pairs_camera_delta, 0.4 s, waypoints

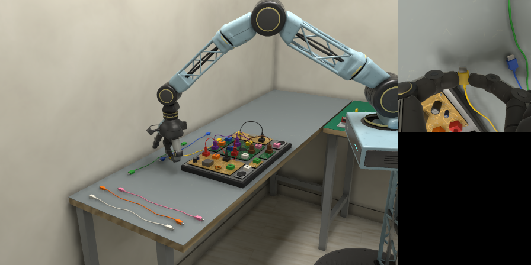R -109 107 1669, 1 93 36, -43 -32 84, 13, tips 0 -21 157, 30 126 155, 0 16 159, -30 120 162. Base. Camera 739, -3 -93 -36

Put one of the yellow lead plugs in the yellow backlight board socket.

position x=+20 y=+5 z=-22 rotation rx=+0.2 ry=+14.0 rz=+5.0 grip=-13 thumb thumb_x=+0 thumb_y=+2 thumb_z=-1 index index_x=+0 index_y=+0 index_z=+0 middle middle_x=+0 middle_y=-4 middle_z=-2 ring ring_x=+0 ring_y=+2 ring_z=-2 | base forward=+0 left=+0 turn_left=+0.0
